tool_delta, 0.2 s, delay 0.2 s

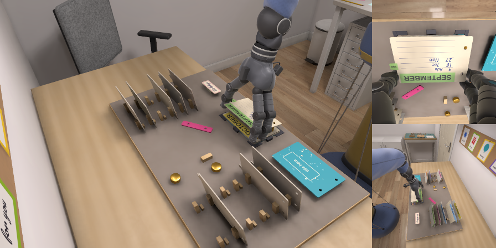R 139 511 590, -20 97 -15, 44 -5 -90, 140, tips 0 -87 175, 15 76 179, -15 76 182. Base. Camera 571, -2 67 75, 100 3 0

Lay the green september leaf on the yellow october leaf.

R502499510500500500485t500503501i500495501m500500500 B500500500
